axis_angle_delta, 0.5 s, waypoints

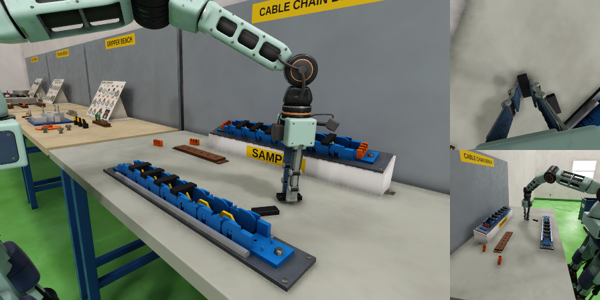R 561 -378 27, 1 0 -100, -65 -76 0, 22. Base. Camera 39 -666 282, 69 68 -26, 70 -71 2

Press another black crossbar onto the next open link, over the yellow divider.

position: -12.9 4.8 6.2; rotation: -0.01 0.00 1.00 25.3; gripper: 0.0
base: 0.0 0.0 0.0
